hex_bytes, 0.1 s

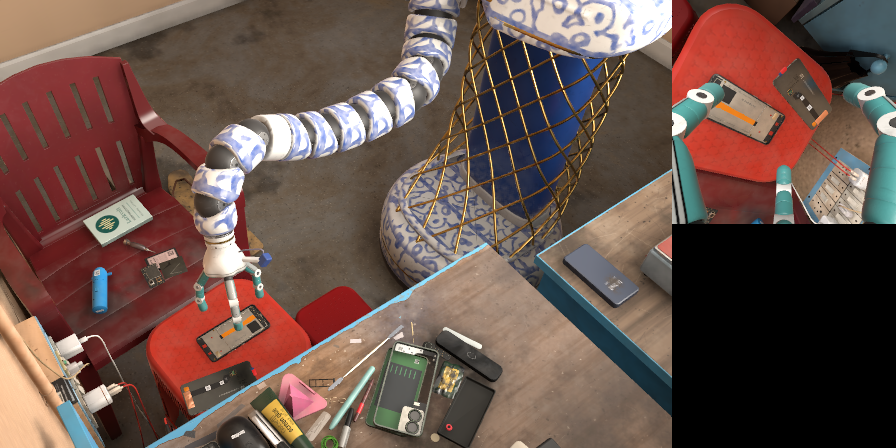R -191 1227 799, 12 90 -42, -70 -22 -68, 121, tips 0 -69 147, 59 34 147, -60 34 147. Camera 1836, 1 77 64, 100 -2 0

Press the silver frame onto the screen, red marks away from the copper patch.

7CD7DE876800800800255800800800800800800800800800
